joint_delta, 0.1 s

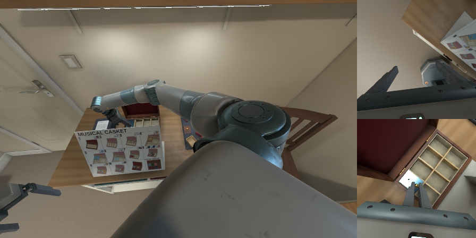R joints 68 17 -88 58 -116 90 -31, 702 -209 64, -8 -30 -95, -97 25 0, 12. L joints 114 -24 147 115 85 40 102, 529 288 190, 0 0 -100, 0 -100 0, 128. Torso joints 852. Base. Head -50 52. Camera 106 -58 770, 39 -47 -79, -77 -64 0

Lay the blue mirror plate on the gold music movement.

R496496499491499494497488 B500500500
